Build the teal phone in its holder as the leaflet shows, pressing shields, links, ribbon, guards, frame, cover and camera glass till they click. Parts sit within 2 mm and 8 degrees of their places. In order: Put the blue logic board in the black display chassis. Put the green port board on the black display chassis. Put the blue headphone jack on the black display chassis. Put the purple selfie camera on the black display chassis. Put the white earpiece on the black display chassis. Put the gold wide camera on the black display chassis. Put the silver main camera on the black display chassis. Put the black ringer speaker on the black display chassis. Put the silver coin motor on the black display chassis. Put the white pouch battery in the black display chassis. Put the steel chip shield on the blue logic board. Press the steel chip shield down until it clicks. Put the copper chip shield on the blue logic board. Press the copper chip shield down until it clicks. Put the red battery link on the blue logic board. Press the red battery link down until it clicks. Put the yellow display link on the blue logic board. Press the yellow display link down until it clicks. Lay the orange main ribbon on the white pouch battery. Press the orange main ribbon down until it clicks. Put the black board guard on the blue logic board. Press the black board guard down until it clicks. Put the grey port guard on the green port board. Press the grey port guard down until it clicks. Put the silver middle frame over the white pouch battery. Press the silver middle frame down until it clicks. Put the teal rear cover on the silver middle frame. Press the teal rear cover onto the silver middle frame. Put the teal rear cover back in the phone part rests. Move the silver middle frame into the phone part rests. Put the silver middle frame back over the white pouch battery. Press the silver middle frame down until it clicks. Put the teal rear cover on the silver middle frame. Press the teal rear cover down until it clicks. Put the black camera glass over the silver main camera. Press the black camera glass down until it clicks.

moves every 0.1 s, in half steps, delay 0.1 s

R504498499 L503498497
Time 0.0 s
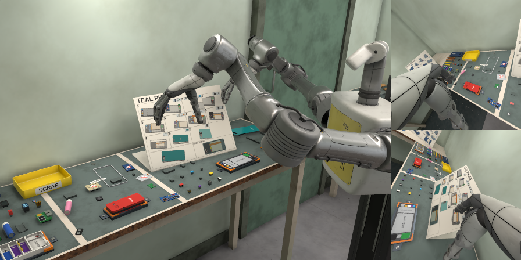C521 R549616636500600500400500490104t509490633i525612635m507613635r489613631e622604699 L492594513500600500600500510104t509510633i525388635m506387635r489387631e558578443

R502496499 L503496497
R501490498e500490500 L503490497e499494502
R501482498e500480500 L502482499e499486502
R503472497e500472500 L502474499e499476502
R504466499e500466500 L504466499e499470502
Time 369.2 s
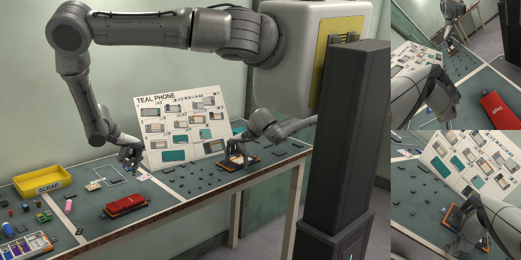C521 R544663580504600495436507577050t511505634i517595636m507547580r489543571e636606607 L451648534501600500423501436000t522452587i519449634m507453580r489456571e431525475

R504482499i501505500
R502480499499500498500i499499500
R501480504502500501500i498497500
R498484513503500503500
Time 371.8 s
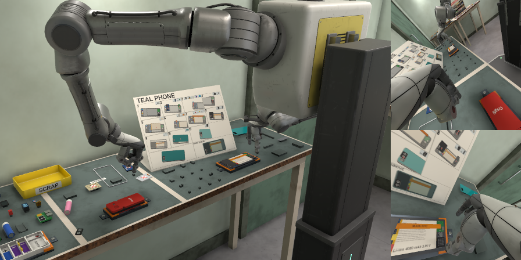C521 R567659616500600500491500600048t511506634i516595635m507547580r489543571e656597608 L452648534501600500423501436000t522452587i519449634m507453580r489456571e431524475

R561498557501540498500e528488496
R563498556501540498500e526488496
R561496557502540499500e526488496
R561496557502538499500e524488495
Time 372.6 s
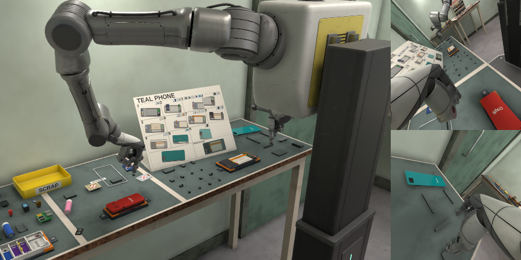C521 R593658640500600500546500589048t511506634i516595635m507547580r489543571e667592606 L452648534501600500423501436000t522452587i519449634m507453580r489456571e431525475

R561496557502540499500
R561496557501540498500
R559496555501538498500e506492505
R547496544502530499500
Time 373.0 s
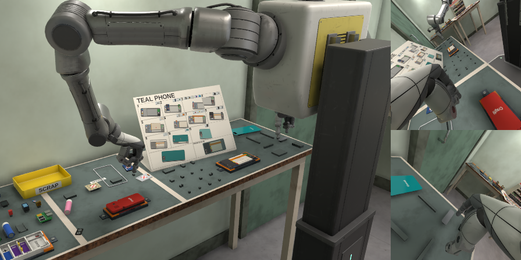C521 R605658651501600500569499572048t511506634i516595635m507547580r489543571e670590606 L452648534501600500423501436000t522452587i519449634m507453580r489456571e431524475

R532496530502520499500
R520498517502512499500
R513498509502508499500
hold
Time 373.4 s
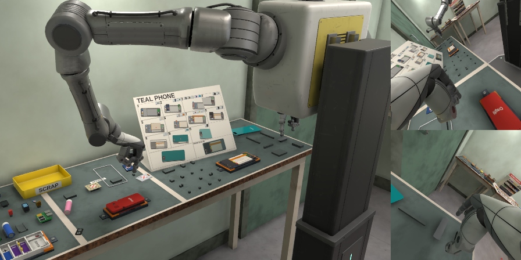C521 R610657656501600501577499564048t511506634i516595635m507547580r489543571e670589606 L452648534501600500423501436000t522452587i519449634m507453580r489456571e431524475

R504498501
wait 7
R499498498
hold
hold
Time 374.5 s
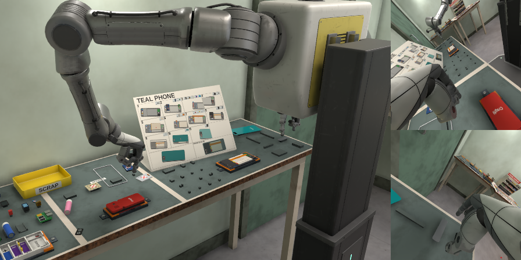C521 R611657656501600501577499564048t511506634i516595635m507547580r489543571e670590606 L452648534501600500423501436000t522452587i519449634m507453580r489456571e431524475

hold
R495508504
R488520510
R481534514
R479542515500502500500
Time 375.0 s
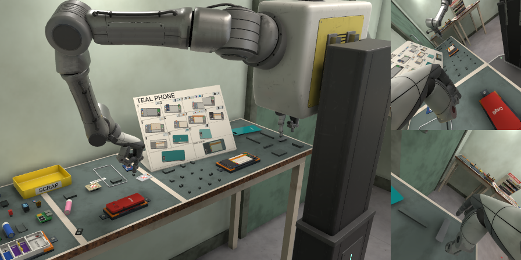C521 R608661659501600501577499564048t511506634i516595635m507547580r489543571e667592606 L452648534501600500423500436000t522452587i519449634m507453580r489456571e431524475

R488536510
R495522504e485506505
R502512499
R503506497
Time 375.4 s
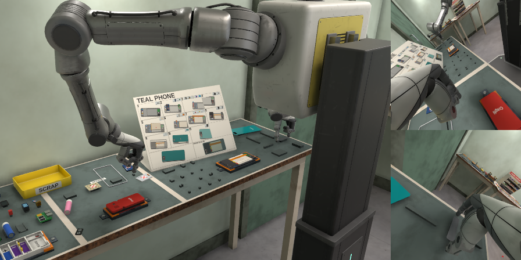C521 R606667660501600501578498563048t511506634i516595635m507547580r489543571e663594607 L452648534501600500423500436000t522452587i519449634m507453580r489456571e431524475

hold
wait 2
R500500500
R501500502i500498500
Rt501503500i500494500
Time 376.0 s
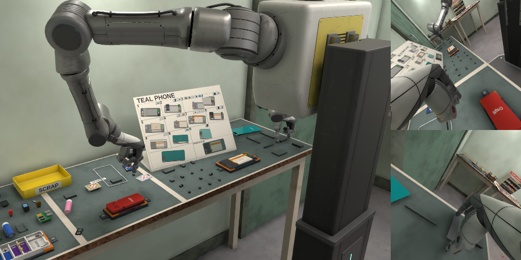C521 R607668660501600501578499563048t511506634i516595635m507547580r489543571e663594607 L452648534501600500423501436000t522452587i519449634m507453580r489456571e431524475

hold
Rt501503500i500495500
Rt501503500i500495500
Rt501503500i500495500
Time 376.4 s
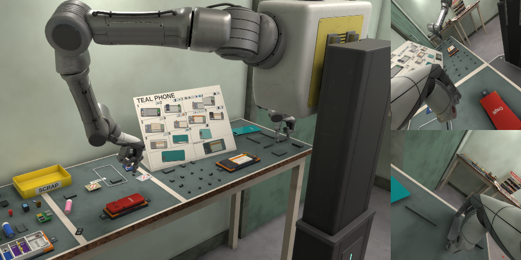C521 R607668660501600501578499563042t512509634i516588635m507547580r489543571e663594607 L452648534501600500423501436000t522452587i519449634m507453580r489456571e431524475

Rt500499500i500499500
Rt500501500i500499500m500500499r500500499
Rt500501500
R499494498m500500498r500500498
R499490498
R502486499
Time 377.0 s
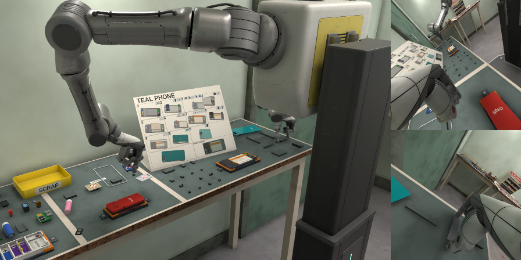C521 R606667660501600501578499563042t512509634i516588635m507547578r489543569e663594607 L452648534501600500423501436000t522452587i519449634m507453580r489456571e431524475

R502482499
R501472496500498500500
R498468492500494500500
R488472483500486500500
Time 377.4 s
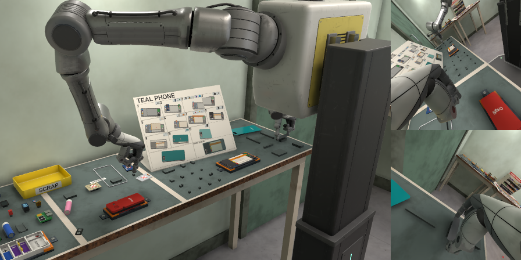C521 R606663660501600501577498564042t512509634i516588635m507547578r489543569e665592607 L452648534501600500423501436000t522452587i519449634m507453580r489456571e431524475

R479482471500478500500
R469490461500470500500e506490506
R464496457498464501500
R461496455498460501500
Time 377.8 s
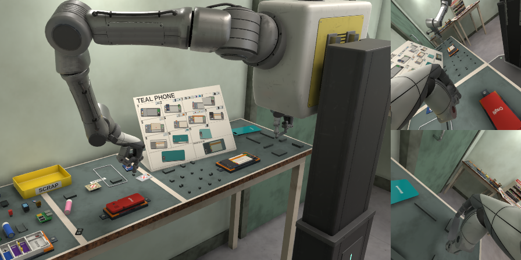C521 R601660654501600501565498576042t512509634i516588635m507547578r489543569e667590608 L452648534501600500423501436000t522452587i519449634m507453580r489456571e431524475

R463498453498460501500
R465500452500462500500
R465500452501462502500
R462500451499462502500e500494506
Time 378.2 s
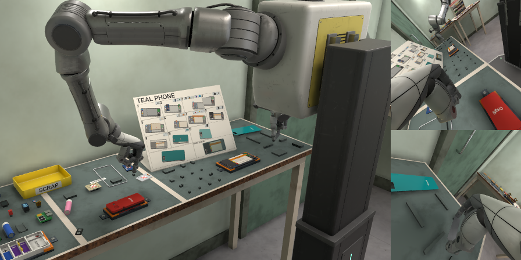C521 R593660645502600501541498591042t512509634i516588635m507547578r489543569e667590608 L452648534501600500423501436000t522452587i519449634m507453580r489456571e431524475

R463498453498460501500
R461498453498460501500
R463500453499462502500
R463500453499462502500
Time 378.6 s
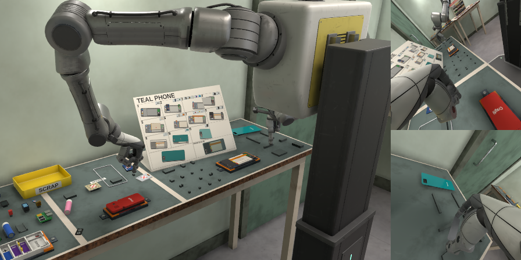C521 R585660635501600501514499599042t512509634i516588635m507547578r489543569e667589609 L452648534501600500423501436000t522452587i519449634m507453580r489456571e431524475

R463498453500460500500e493496511
R463498453500460500500e490494514
R463498453499462502500e491496511
R463500455499462502500e490500509
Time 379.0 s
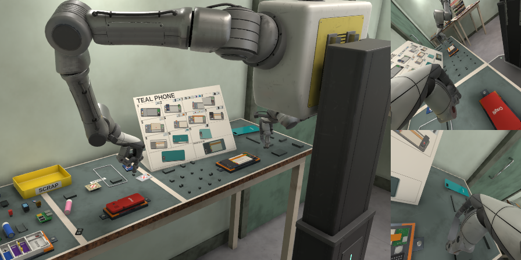C521 R577660626501600501486499599042t512509634i516588635m507547578r489543569e665589610 L452648534501600500423501436000t522452587i519449634m507453580r489456571e431524475

R463500455499460502500e488500510
R463498453498460501500e486500510
R463498453498462501500e483500512
R463500453501462502500e481500512
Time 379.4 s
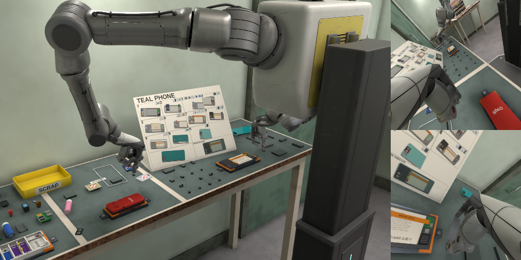C521 R568660617500600501459499591042t512509634i516588635m507547578r489543569e663589612 L452648534501600500423501436000t522452587i519449634m507453580r489456571e431524475

R465502454501462502500
R472504465501470502500
R482508476498480501500
R492510488498490501500
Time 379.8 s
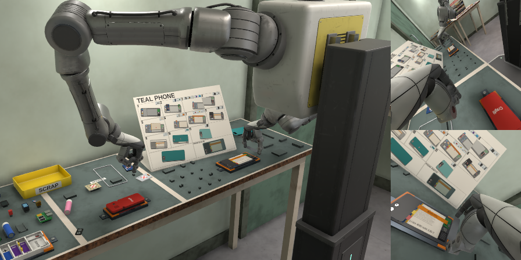C521 R561661609500600502439498579042t512509634i516588635m507547578r489543569e660590614 L452648534501600500423501436000t522452587i519449634m507453580r489456571e431524475

R496510495
R501508498
R502506499
hold
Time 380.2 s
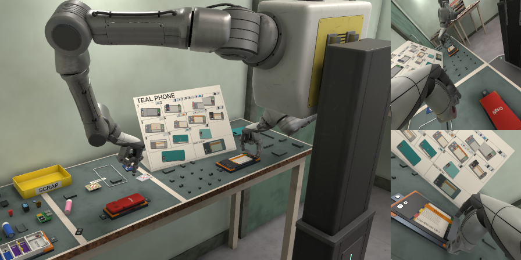C521 R561663608499600501437499577042t512509634i516588635m507547578r489543569e659591613 L452648534501600500423501436000t522452587i519449634m507453580r489456571e431524475

hold
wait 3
R499502498
R498504499501500502500
R498506499
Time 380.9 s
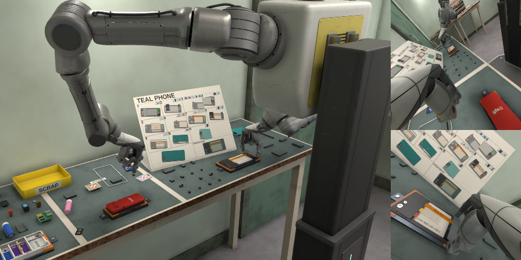C521 R560663608499600501437499578042t512509634i516588635m507547578r489543569e659591613 L452648534501600500423501436000t522452587i519449634m507453580r489456571e431524475

R500506500
R502506499
R502504499
R502502499
